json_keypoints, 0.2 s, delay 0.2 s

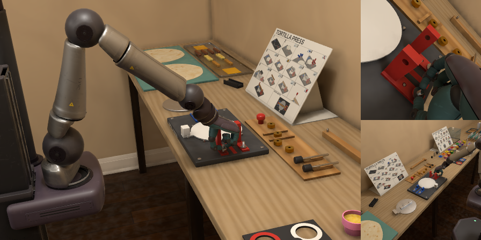R 543 -9 32, 0 0 -100, 98 18 0, 7, tips 18 31 107, 18 60 109, 6 45 64, -10 42 57, -22 41 52. Base. Camera 119 -1224 682, 21 90 -39, 96 -26 -7
{"arm": {"points": [542.9, -9.1, 152.3, 529.5, -11.5, 32.3, 555.8, -6.8, 32.2], "thumb": [17.5, 30.7, 107.4], "index": [18.4, 60.2, 108.6], "middle": [6.5, 44.6, 64.1], "ring": [-9.9, 42.3, 57.0], "little": [-21.9, 40.9, 52.4]}, "base": [0.0, 0.0, 0.000]}

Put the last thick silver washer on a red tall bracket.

{"arm": {"points": [542.8, -9.1, 141.6, 532.7, -10.8, 21.6, 552.4, -7.3, 21.6], "thumb": [17.1, 34.7, 105.2], "index": [19.4, 54.3, 105.5], "middle": [6.5, 44.6, 64.0], "ring": [-9.9, 42.5, 56.7], "little": [-21.6, 41.0, 52.4]}, "base": [0.1, 0.1, 0.000]}
